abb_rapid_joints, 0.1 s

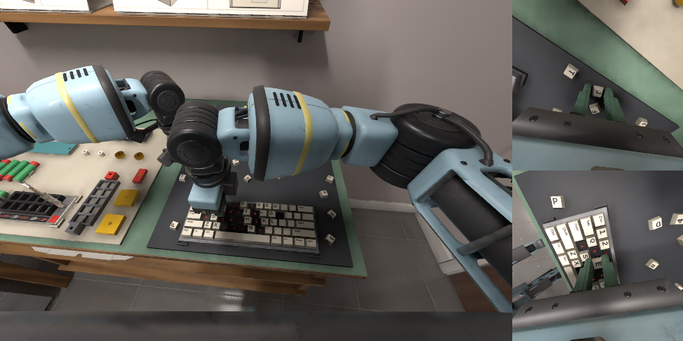R joints 117 1 -87 96 86 -94 10, 413 81 49, -1 0 -100, 100 -10 -1, 17. L joints 122 35 -97 88 90 -83 -20, 573 192 21, 0 1 -100, 96 28 1, 25. Torso joints 336. Base. Head 0 51. Camera 213 0 430, 62 0 -78, 0 -100 0
T_ROB_R: MoveAbsJ [117.0,0.8,-86.9,95.6,85.8,-93.6,10.0], vmax, fine, tool0;
T_ROB_R: g_MoveTo 17.3;
T_ROB_L: MoveAbsJ [122.2,34.9,-97.0,88.3,90.0,-83.3,-20.3], vmax, fine, tool0;
T_ROB_L: g_MoveTo 25.2;
Set_torso [335.7];
Set_base [0.0,0.0,0.0];
Set_head [0.1,51.4];

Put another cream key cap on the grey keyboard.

T_ROB_R: MoveAbsJ [116.9,0.9,-86.9,95.7,85.7,-93.6,10.1], vmax, fine, tool0;
T_ROB_R: g_MoveTo 13.7;
T_ROB_L: MoveAbsJ [122.0,34.8,-97.0,88.2,89.9,-83.1,-20.3], vmax, fine, tool0;
